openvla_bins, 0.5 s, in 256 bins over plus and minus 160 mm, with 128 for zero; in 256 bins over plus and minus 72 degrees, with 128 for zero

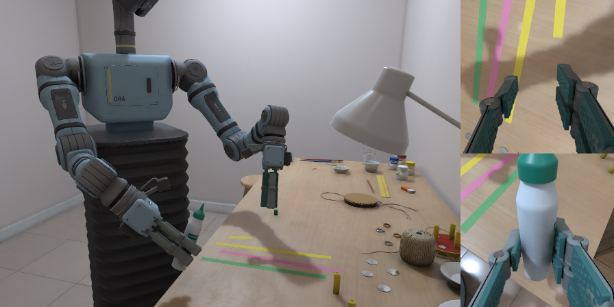R -89 197 715, 73 65 22, 23 7 -97, 29. L 108 129 934, -7 99 -9, 1 9 100, 42. Camera 1183, 0 -98 -21

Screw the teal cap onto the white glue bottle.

128 128 128 128 128 128 57 148 130 201 145 55 124 83
